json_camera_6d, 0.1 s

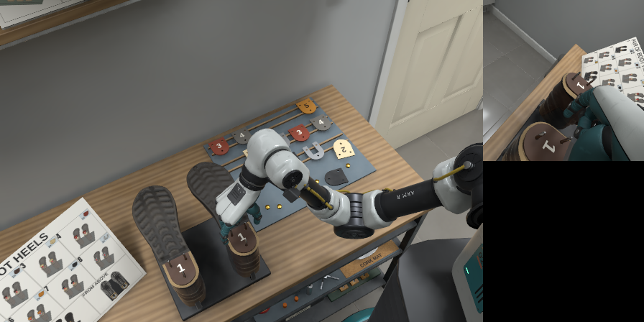R -1 160 1009, 11 62 77, -82 49 -29, 49, tips 15 3 125, 15 91 126, 6 44 74, -10 40 64, -22 39 57. Base. Camera 1956, -7 -59 -81
{"arm": {"position": [-0.001, 0.160, 1.009], "rotation": [0.561, 0.605, -0.565, -0.821, 0.495, -0.285], "gripper": 0.049, "thumb": [0.015, 0.003, 0.125], "index": [0.015, 0.091, 0.126], "middle": [0.006, 0.044, 0.074], "ring": [-0.010, 0.040, 0.064], "little": [-0.022, 0.039, 0.057]}, "base": [0.000, 0.000, 0.000]}

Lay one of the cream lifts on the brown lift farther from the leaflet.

{"arm": {"position": [-0.001, 0.156, 1.009], "rotation": [0.561, 0.605, -0.565, -0.821, 0.495, -0.285], "gripper": 0.048, "thumb": [0.015, 0.004, 0.123], "index": [0.015, 0.088, 0.123], "middle": [0.006, 0.044, 0.074], "ring": [-0.010, 0.040, 0.066], "little": [-0.021, 0.039, 0.059]}, "base": [0.000, 0.000, 0.000]}
